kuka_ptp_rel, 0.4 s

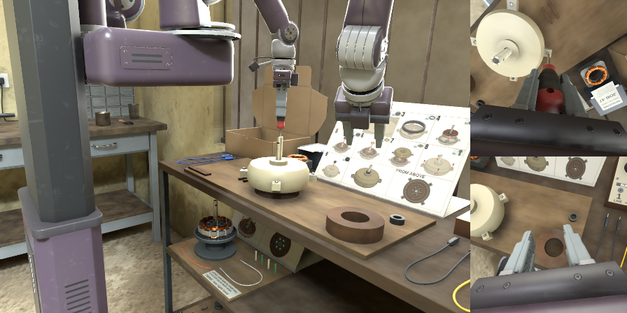R joints 40 34 37 115 120 43 -9, 388 -293 221, 58 28 -76, 45 -89 2, 46. L joints -16 40 29 76 -1 35 -30, 492 66 233, 0 1 -100, 73 69 0, 32. Torso joints 889. Base. Camera -242 -705 352, 57 78 -24, 81 -59 1

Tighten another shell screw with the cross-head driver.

L: PTP_REL {A1 -0.25, A2 0.03, A3 0.03, A4 -0.11, A5 0.19, A6 0.22, A7 50.65}
L: GRIP(22.5)
